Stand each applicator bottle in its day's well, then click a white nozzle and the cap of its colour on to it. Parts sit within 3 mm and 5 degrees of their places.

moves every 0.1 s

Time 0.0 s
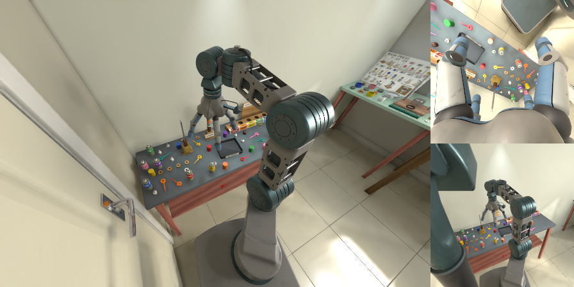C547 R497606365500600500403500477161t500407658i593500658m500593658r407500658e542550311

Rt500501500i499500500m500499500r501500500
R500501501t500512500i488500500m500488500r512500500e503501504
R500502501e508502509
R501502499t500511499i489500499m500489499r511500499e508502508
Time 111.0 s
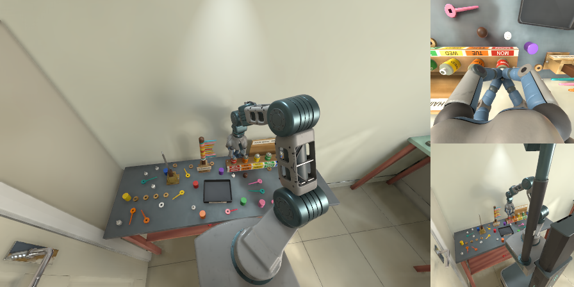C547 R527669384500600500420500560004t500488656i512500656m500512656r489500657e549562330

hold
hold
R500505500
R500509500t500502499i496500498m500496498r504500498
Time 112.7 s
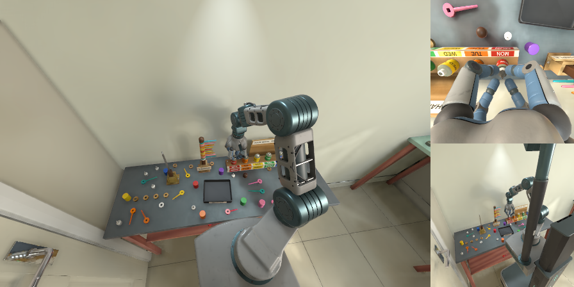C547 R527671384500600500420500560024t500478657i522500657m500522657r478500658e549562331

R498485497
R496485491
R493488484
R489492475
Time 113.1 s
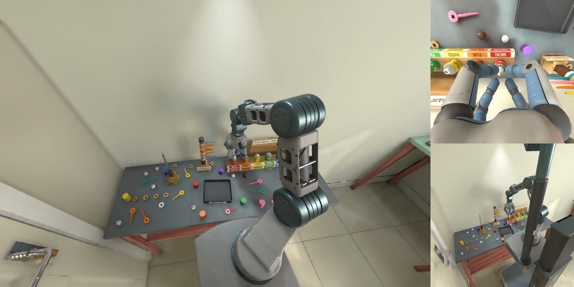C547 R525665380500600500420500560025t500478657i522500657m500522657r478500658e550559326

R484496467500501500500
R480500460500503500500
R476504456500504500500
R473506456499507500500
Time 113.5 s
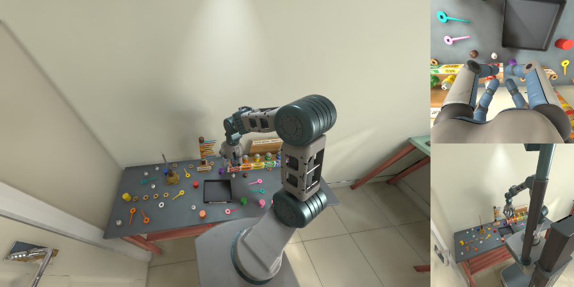C547 R517664364500600501423499563025t500478657i522500657m500522657r478500658e549555317

R471506456499511500500e494497485
R468506458499513500500e491501487
R466506459500514500500e488500490
R464506461500514500500
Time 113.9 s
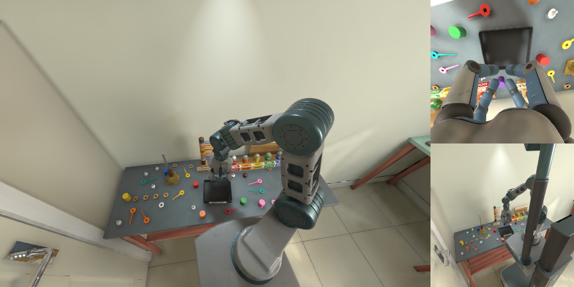C547 R503667346500600501435499576026t500478657i522500657m500522657r478500658e545554311

R463506463499514501500
R462504464499513501500
R461504465499512501500
R459504469500511500500
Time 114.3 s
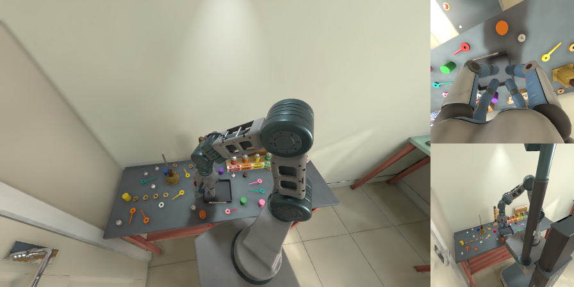C547 R487669330500600500451500587026t500478657i522500657m500522657r478500657e536555310

R462506473500510500500
R469513478499507501500
R477520484499504501500
R486524491
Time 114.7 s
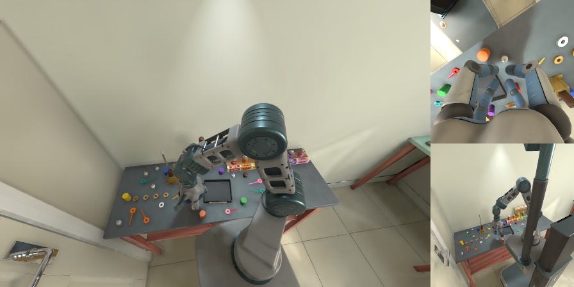C547 R474675320500600500461500592026t500478657i522500657m500522657r478500657e523558310

R493524495e482513500
R498518499
R501511500
R500505500
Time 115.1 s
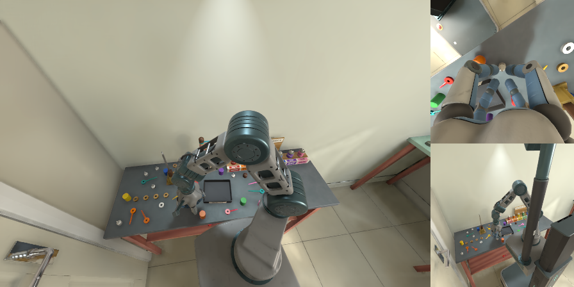C547 R472683319500600500461500592026t500478657i522500657m500522657r478500657e517562310

R500502500
hold
hold
hold
R500507500
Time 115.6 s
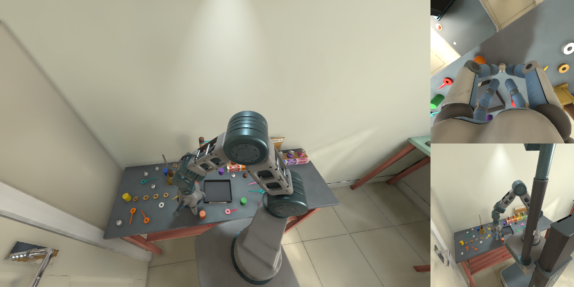C547 R472683319500600500461500592026t500478657i522500657m500522657r478500657e517562310

R501515500
R500517500
R500514500t500504500i495500500m500496500r505500500
R500509500
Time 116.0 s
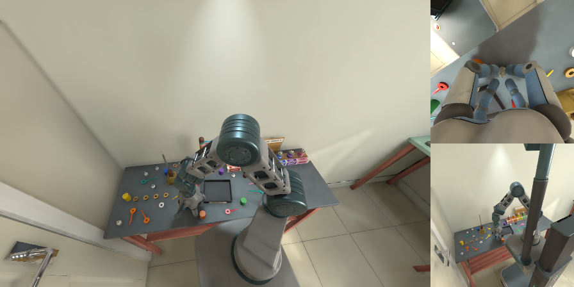C547 R472690319500600500461500592024t500479657i521500657m500521657r479500658e513566311

R500505500t500504500i495500500m500496500r505500500
Rt500504500i495500500m500496500r505500500
R500501500t500504500i495500500m500496500r505500500
Rt500504500i495500500m500496500r505500500
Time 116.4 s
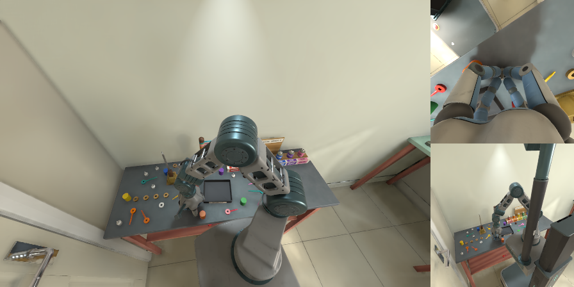C547 R472691319500600500461500592013t500484657i515500658m500516657r485500658e512566311

Rt500504500i495500500m500496500r505500500
Rt500504500i495500500m500496500r505500500
Rt500505500i500500499m500496500r500500499
Rt500505500i500500499m500495500r500500499
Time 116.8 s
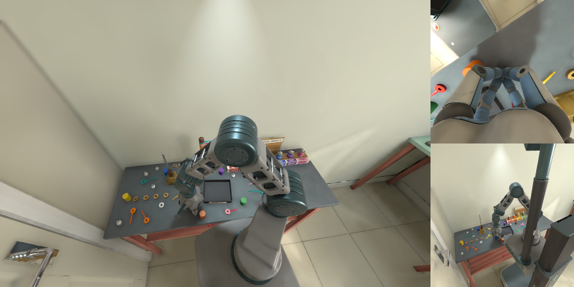C547 R472691319500600500461500592006t500488658i513500659m500513658r487500659e512566311

Rt500505497i489500495m500492496r511500495
R500500501m500492495
R500497501t500506497i489500496m500491495r511500496
R501492501t500506497i489500495m500490495r511500495
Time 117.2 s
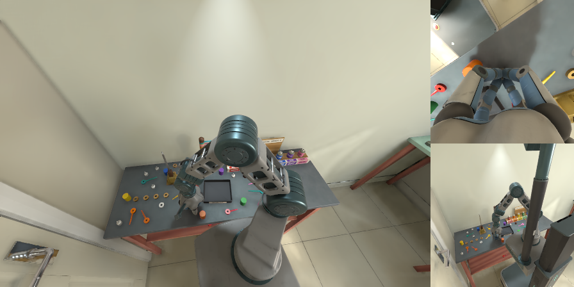C547 R472690319500600500461500592003t500489657i511500658m500512657r489500658e512566311

R507488505t500507497i488500494m500489494r512500494
R514485511t500507496i487500493m500487493r514500493
R523481517t500508495i485500492m500486492r515500492
R529478522
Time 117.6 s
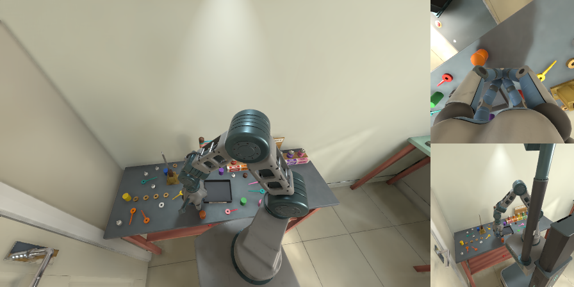C547 R478684324500600500461500592002t500490657i511500658m500511657r490500658e520562312

R535478527500499500500t500509495i483500490m500484491r517500490
R540479530500496499500t500510495i482500489m500483490r518500489
R544481530500492499500i481500489m500482490r519500489
R545484530500489500500t500511494i480500488m500481489r520500488
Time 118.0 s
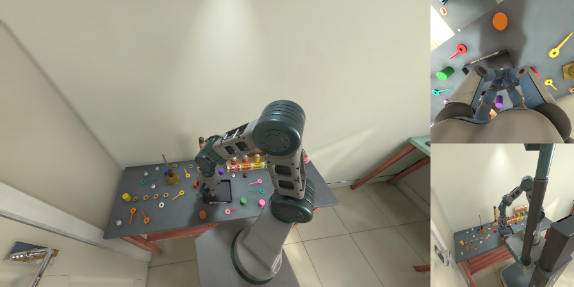C547 R494675336500600500455500589002t500490657i510500658m500511657r490500658e536556312

R546487530500487499500t500512493i479500487m500480488r521500487
R545488531501486499500i477500486m500479487r523500486
R543488533501485499500t500513492i476500485m500478486r524500485
R542488536500484499500i475500484m500477485r525500484
